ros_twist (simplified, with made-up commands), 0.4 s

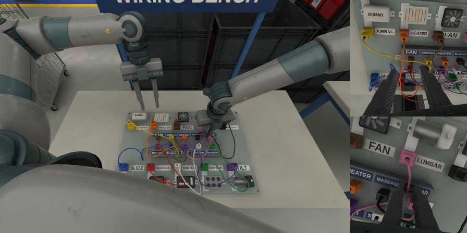R 440 -22 53, 0 0 -100, 46 -89 0, 18. L 407 224 203, -30 -17 -94, 51 -86 0, 45. Base. Head 19 57. Camera 122 24 644, 51 17 -84, 32 -95 0

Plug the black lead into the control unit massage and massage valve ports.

right_twist: {linear: {x: 0.003, y: 0.005, z: 0.026}, angular: {x: -0.04, y: 0.11, z: -0.04}}
right_gripper: {position: 0.018}
left_twist: {linear: {x: 0.000, y: 0.000, z: 0.000}, angular: {x: 0.00, y: 0.00, z: 0.00}}
left_gripper: {position: 0.045}
cmd_vel: {linear: {x: 0.000, y: 0.000}, angular: {z: 0.000}}
head: {pan: 0.00, tilt: 0.00}
